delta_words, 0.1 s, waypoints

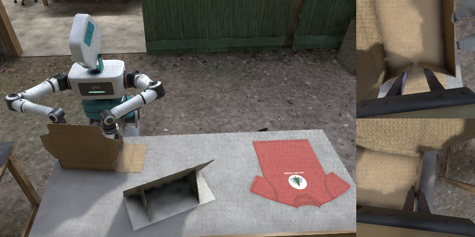R -653 1213 1104, -1 100 -5, -100 0 9, 9. L -379 1207 1073, 0 100 -4, 8 4 100, 55. Base. Camera 2045, -1 66 75, 100 2 0

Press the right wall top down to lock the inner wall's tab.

R right 0 tipaway 0 close 3 L left 13 away 3 tipnear 2 close 1 B500500500
